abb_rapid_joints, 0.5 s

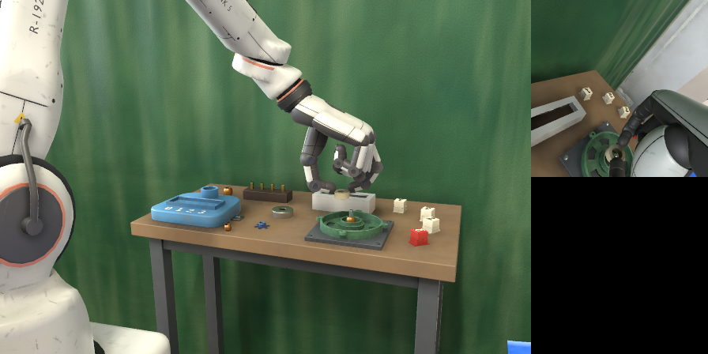R joints 15 12 112 -64 53 79, 579 -258 70, 2 -3 -100, 24 -97 4, 10, tips 24 44 155, 25 86 156, 9 64 89, -14 60 80, -31 59 72. Torso joints 446. Camera -265 -370 315, 93 29 -24, 29 -96 -3
MoveAbsJ [15.3,12.4,111.7,-63.5,53.2,79.5], vmax, fine, tool0;
g_MoveTo 9.5;
Set_thumb [24.2,43.9,154.9];
Set_index [25.2,85.6,156.3];
Set_middle [9.0,64.0,89.3];
Set_ring [-14.1,60.0,79.7];
Set_little [-31.2,59.5,72.2];
Set_torso [446.2];

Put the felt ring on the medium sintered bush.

MoveAbsJ [17.3,13.2,112.7,-65.3,51.6,81.7], vmax, fine, tool0;
g_MoveTo 0.0;
Set_thumb [24.5,49.8,152.7];
Set_index [26.1,80.3,153.9];
Set_middle [9.0,64.1,89.3];
Set_ring [-14.3,60.3,79.5];
Set_little [-30.3,58.8,72.9];
